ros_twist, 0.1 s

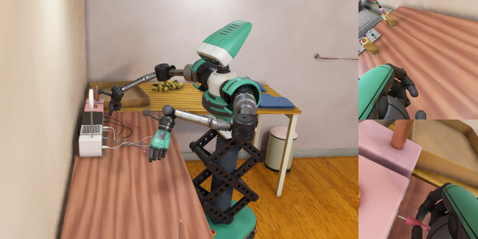R 561 -478 30, 18 -5 -98, -28 -96 0, 1, tips 18 34 106, 19 55 108, 7 45 64, -10 42 57, -22 42 52. L 531 315 134, 15 -9 -98, -50 -87 0, 12, tips 17 -28 107, 18 -66 108, 6 -43 74, -10 -41 66, -22 -39 59. Base. Camera 950 1600 893, -35 -85 -38, -93 36 7

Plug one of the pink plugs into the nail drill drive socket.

right_twist: {linear: {x: 0.018, y: -0.006, z: -0.002}, angular: {x: 0.03, y: -0.01, z: 0.07}}
right_gripper: {position: 0.000}
right_thumb: {thumb_x: 0.000, thumb_y: 0.000, thumb_z: 0.000}
right_index: {index_x: 0.000, index_y: 0.000, index_z: 0.000}
right_middle: {middle_x: 0.000, middle_y: 0.000, middle_z: 0.000}
right_ring: {ring_x: 0.000, ring_y: 0.000, ring_z: 0.000}
right_little: {little_x: 0.000, little_y: 0.000, little_z: 0.000}
left_twist: {linear: {x: 0.000, y: 0.000, z: 0.000}, angular: {x: 0.00, y: 0.00, z: 0.00}}
left_gripper: {position: 0.012}
left_thumb: {thumb_x: 0.000, thumb_y: 0.000, thumb_z: 0.000}
left_index: {index_x: 0.000, index_y: 0.000, index_z: 0.000}
left_middle: {middle_x: 0.000, middle_y: 0.000, middle_z: 0.000}
left_ring: {ring_x: 0.000, ring_y: 0.000, ring_z: 0.000}
left_little: {little_x: 0.000, little_y: 0.000, little_z: 0.000}
cmd_vel: {linear: {x: 0.000, y: 0.000}, angular: {z: 0.00}}
